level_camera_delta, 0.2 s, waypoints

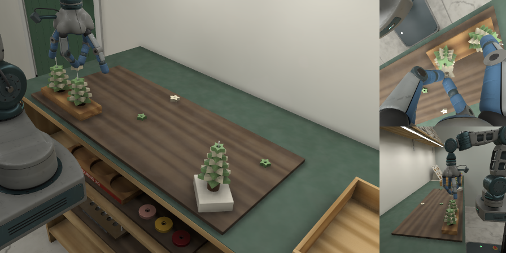R -304 454 1020, 0 100 0, 44 0 90, 3, tips 0 -9 157, 98 0 155, 0 13 157, -97 0 156. Base. Camera 639, 3 54 84, 100 -6 0

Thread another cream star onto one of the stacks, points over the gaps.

R500513499500498500498t500512493i500500500m500480488r500500500 B500500500
